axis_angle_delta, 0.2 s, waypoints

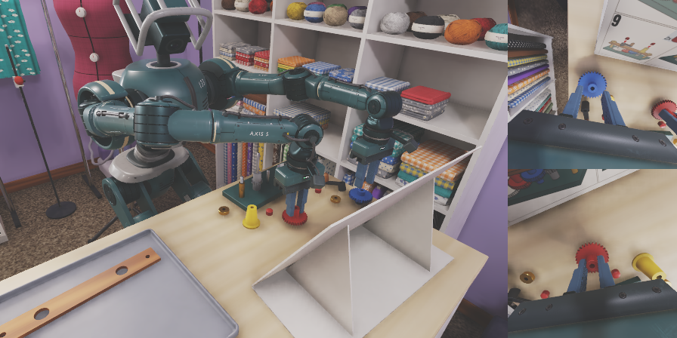R 546 -38 38, 0 0 -100, -38 -93 0, 20. L 641 148 73, 0 -2 -100, -30 -95 1, 35. Base. Camera 843 -606 520, -52 69 -51, 78 62 4

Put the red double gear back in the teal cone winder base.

right position: 0.0 0.0 0.0; rotation: 0.51 -0.86 0.00 0.8; gripper: 0.0
left position: 0.0 0.0 0.0; rotation: 0.96 0.27 0.05 0.4
base: 0.0 0.0 0.0
